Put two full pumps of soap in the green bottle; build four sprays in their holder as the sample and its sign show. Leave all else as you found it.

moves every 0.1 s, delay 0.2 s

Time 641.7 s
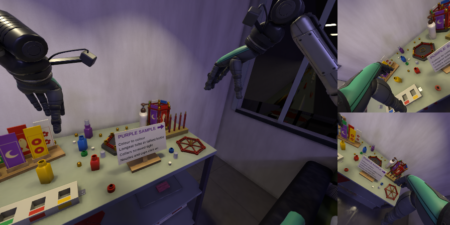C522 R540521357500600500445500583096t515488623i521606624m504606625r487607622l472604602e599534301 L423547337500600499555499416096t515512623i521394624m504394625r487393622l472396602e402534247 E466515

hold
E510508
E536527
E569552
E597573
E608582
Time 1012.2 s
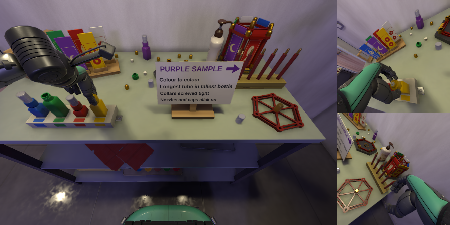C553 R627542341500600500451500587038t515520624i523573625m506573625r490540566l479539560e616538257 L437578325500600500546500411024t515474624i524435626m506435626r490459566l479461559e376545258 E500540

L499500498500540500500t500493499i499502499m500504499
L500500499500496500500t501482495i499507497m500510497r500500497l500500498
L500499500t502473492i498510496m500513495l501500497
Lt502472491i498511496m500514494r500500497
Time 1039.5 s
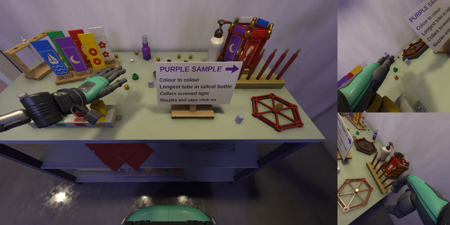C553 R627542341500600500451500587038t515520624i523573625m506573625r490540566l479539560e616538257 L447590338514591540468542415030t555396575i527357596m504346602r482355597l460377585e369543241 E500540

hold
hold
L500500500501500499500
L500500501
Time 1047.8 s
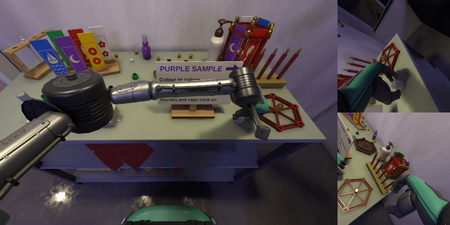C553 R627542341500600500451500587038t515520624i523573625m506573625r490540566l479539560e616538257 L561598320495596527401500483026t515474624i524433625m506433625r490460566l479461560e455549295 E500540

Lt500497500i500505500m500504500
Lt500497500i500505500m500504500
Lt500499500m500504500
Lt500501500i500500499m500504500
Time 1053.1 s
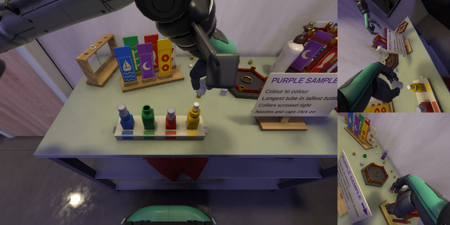C553 R627542342501600500451501587038t515520624i523573625m506573625r490540566l479539560e617538257 L516552311491596526406501466015t516469624i524440625m507439625r490457556l478458551e416527294 E500540

Lt503481494i497512496
hold
hold
hold
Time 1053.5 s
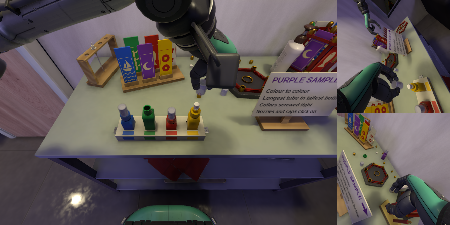C553 R627543341500600500451500587038t515520624i523573625m506573625r490540566l479539560e616538257 L516552311491596526406500466015t516469624i524439625m507439625r490457556l478458551e415527294 E500540

hold
hold
L501508500
L501516501
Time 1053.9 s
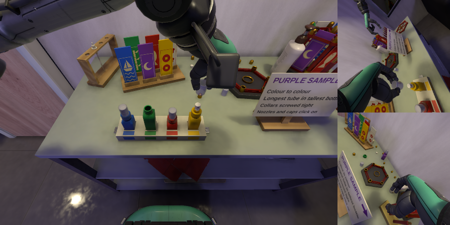C553 R627542342500600500451500587038t515520624i523573625m506573625r490540566l479539560e616538257 L516552311491596526406500466015t516470624i524439625m507439624r490457556l478458551e416527294 E500540

L500518501500501500500
L500515500
L500509500
hold
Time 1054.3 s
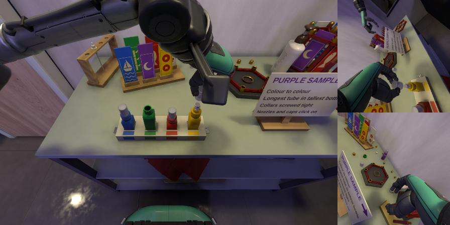C553 R627542341500600500451500587038t515520624i523573625m506573625r490540566l479539560e616538257 L516559311491596526406500467015t516470624i524439625m507439624r490457556l478458551e415531294 E500540

hold
hold
L499502500498500500500
L499504499496500500500
L500505499495500500500
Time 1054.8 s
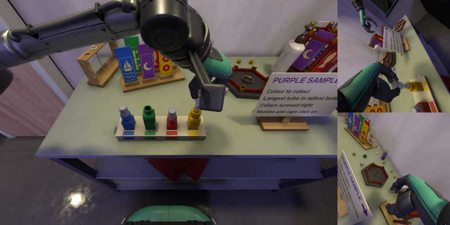C553 R627542342500600500451500587038t515520624i523573625m506573625r490540566l479539560e616538257 L516561311491596525406500467015t516470624i524439625m507439624r490457556l478458551e415532294 E500540

L500505500
L500506500
L500506500499500501500t501480493m499507497
L500505500
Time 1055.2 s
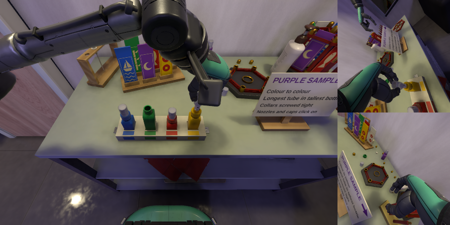C553 R627542342500600500451500587038t515520624i523573625m506573625r490540566l479539560e616538257 L516563311491597520406498467015t516470624i524439625m507439624r490457556l478458551e415533294 E500540

L500505500
L500505499
L500506499
L500506500
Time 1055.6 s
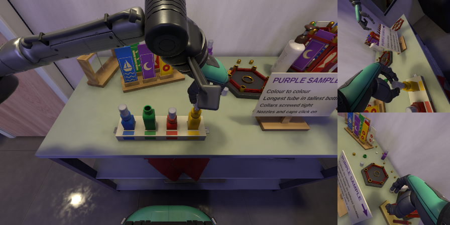C553 R627542342500600500451500587038t515520624i523573625m506573625r490540566l479539560e616538257 L516565311490598519406497467015t515469624i524440625m506439625r490457556l478458551e415534294 E500540

L500506500
L499505500
L499505500
L500505500
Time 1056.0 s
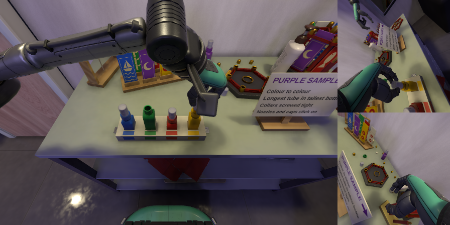C553 R627542342500600500451500587038t515520624i523573625m506573625r490540566l479539560e616538257 L516568311490598519406497467015t515469624i524440625m506439625r490457556l478458551e415535294 E500540

L500505500
L500506499
L500506499
L500504500
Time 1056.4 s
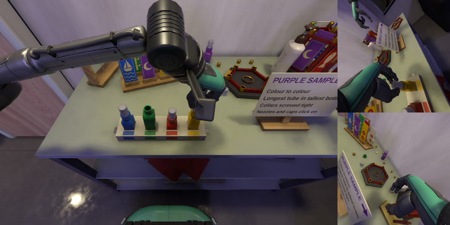C553 R627542342500600500451500587038t515520624i523573625m506573625r490540566l479539560e616538257 L516570311490598520406497467015t515469624i524440625m506439624r490457556l478458551e414537293 E500540

L500499500
hold
L500500500
hold
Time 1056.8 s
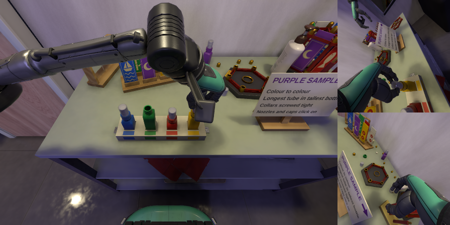C553 R627542342500600500451500587038t515520624i523573625m506573625r490540566l479539560e616538257 L516570311490598520406497467015t515469624i523440625m506439624r490457556l478458551e415537293 E500540

hold
hold
L499500500500501500500t501488497i499508497m500504499
L499500500500503500500t500498500i500501500m500501500
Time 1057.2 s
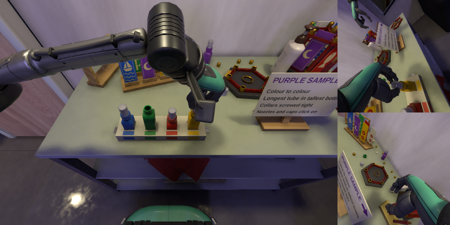C553 R627542342500600500451500587038t515520624i523573625m506573625r490540566l479539560e616538257 L516570311490598520406497467015t515469624i523440625m506439624r490457556l478458551e415537293 E500540

L500500500500504501500t500501500i500499500m500499500
L500499500500503501500t500501500i500498500m500498500
L500494500t500501500i500498500m500498500
L500489500500501500500t500502500i500497500m500497500
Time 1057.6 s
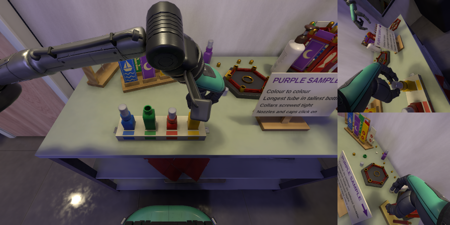C553 R627542342500600500451500587038t515520624i523573625m506573625r490540566l479539560e616538257 L516570311490597520404496471019t515472624i524438626m506438625r490457556l478458551e414537293 E500540

L500485499t500507500i500491500m500493500r500501502l500501502
L500485499t500506500m500493500r500501503l500501503
L500491500t500504500i500494500r500502506l501502506
L500497500r500501504l500500504
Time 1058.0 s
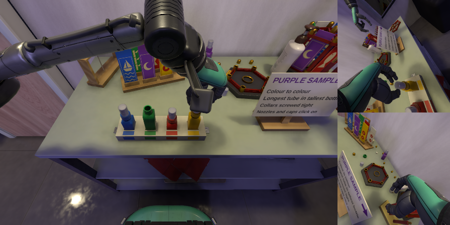C553 R627542342500600500451500587038t515520624i523573625m506573625r490540566l479539560e616538257 L516565311490597520404496472031t515477624i524430626m506431625r490458558l478459552e415535294 E500540

Lr500500504l500500502
Lm501499500r500500502l500500502
Lt500496500i500503500m501502500r500501504l501501504
L500500500500499500500t500495500i500506500m500504500
L500500500500498499500t500495500
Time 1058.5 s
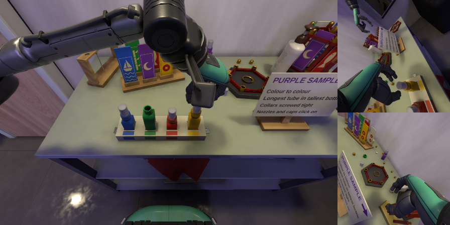C553 R627542342500600500451500587038t515520624i523573625m506573625r490540566l479539560e616538257 L516564311490597520404496472034t515478624i524429626m506429625r490459563l478460557e415534294 E500540

L500499500500497499500t500496500i500506500m500504500
L500499500500497500500t500496500i500506500m500504500
L500500500500497500500t500496500i500506500m500504500
L500500500500497499500t500496500i500506500m500504500
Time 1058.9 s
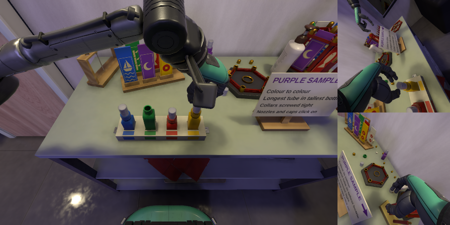C553 R627542342500600500451500587038t515520624i523573625m506573625r490540566l479539560e616538257 L516564311490598520405497469022t515472624i524436626m506434625r490460566l479461560e415534294 E500540

L500500499501497499500t500496500i500506500m500504500
Lt500496500i500506500m500504500
L500499499500498500500t500496500i500506499m500504500
L499500500499497499500t500496500i500506499m500504500
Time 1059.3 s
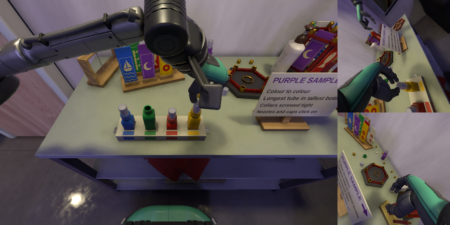C553 R627542342500600500451500587038t515520624i523573625m506573625r490540566l479539560e616538257 L516564311490598520407498465011t515467624i524443626m506439625r490460566l479461560e415534294 E500540

L499501502495498498500t500495500i500504500m500504500
L500501503490499497500t500495500m500505500
L500502503488500497500t500495500m500505500
L500503503488500497500t500495500m500505500
